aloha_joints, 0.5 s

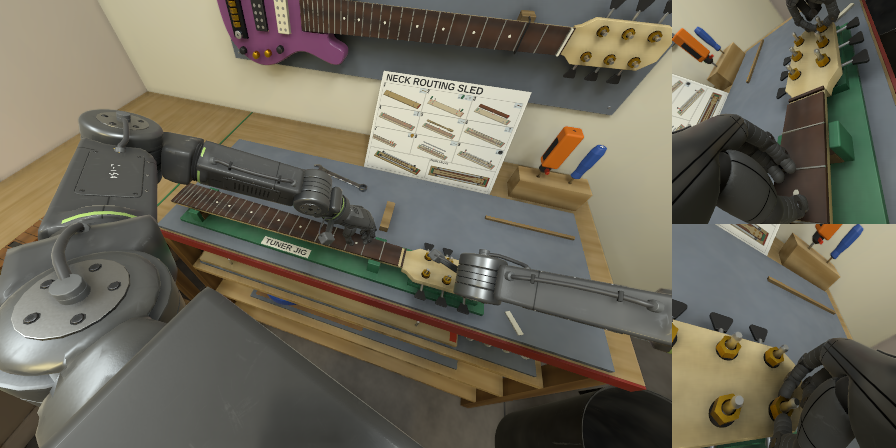R joints 85 21 -118 107 41 -80 123, 489 -65 62, 0 1 -100, 93 -37 0, 5, tips 9 26 91, 16 50 93, 6 37 53, -9 36 47, -18 35 43. L joints 78 66 -107 119 56 -33 24, 448 197 82, 0 0 -100, -73 68 0, 20, tips 13 -23 104, 18 -56 105, 3 -56 105, -11 -56 102, -23 -58 92. Torso joints 854. Base. Head 33 52. Camera 114 41 617, 51 34 -79, 55 -84 0
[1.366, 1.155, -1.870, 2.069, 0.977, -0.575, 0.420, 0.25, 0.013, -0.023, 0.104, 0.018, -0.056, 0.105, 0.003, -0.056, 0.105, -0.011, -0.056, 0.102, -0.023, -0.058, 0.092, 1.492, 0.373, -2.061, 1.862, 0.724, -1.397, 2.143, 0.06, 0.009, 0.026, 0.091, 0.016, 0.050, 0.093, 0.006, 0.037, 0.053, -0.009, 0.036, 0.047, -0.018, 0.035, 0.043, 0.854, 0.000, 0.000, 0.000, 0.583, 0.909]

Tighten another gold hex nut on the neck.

[1.354, 1.154, -1.874, 2.059, 0.964, -0.561, 0.423, 0.30, 0.014, -0.020, 0.105, 0.018, -0.057, 0.105, 0.003, -0.055, 0.105, -0.011, -0.056, 0.102, -0.023, -0.058, 0.092, 1.542, 0.359, -2.091, 1.871, 0.767, -1.386, 2.168, 0.12, 0.009, 0.022, 0.091, 0.016, 0.053, 0.093, 0.006, 0.037, 0.053, -0.009, 0.036, 0.047, -0.018, 0.036, 0.043, 0.850, 0.000, 0.000, 0.000, 0.582, 0.909]
